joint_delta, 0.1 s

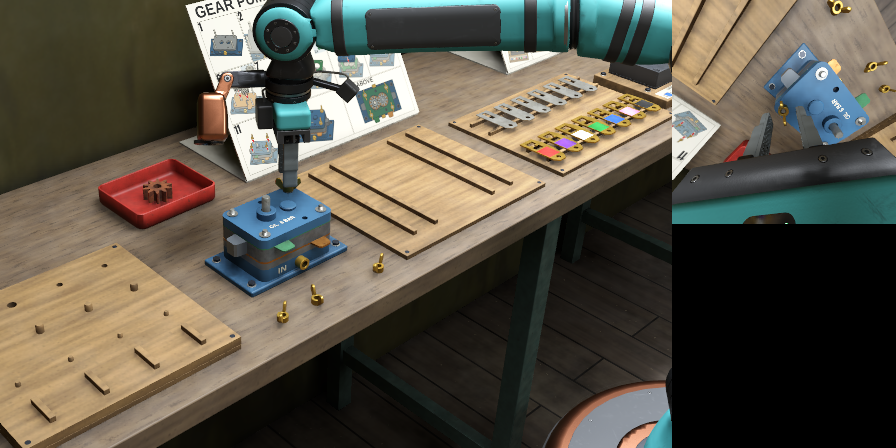R joints 23 8 89 0 83 -21, 689 -271 112, 0 0 -100, 5 100 0, 34. Camera 937 951 795, -22 -82 -53, -97 24 3

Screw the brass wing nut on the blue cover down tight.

R500501516500484500500
